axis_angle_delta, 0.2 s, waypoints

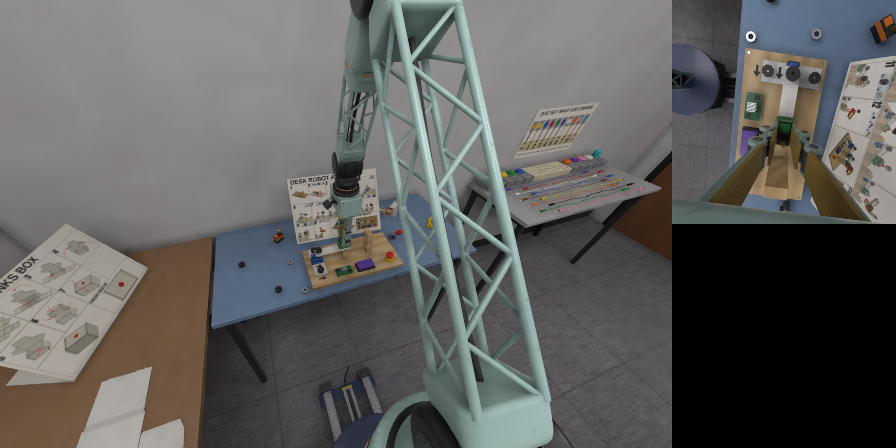R 718 -68 122, 0 0 -100, 100 1 0, 22. Base. Camera 60 184 826, 71 -23 -66, -31 -95 0

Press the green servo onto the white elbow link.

position: 0.0 0.0 0.1; rotation: -0.06 0.95 0.30 0.5; gripper: 3.2
base: 0.0 0.0 0.0
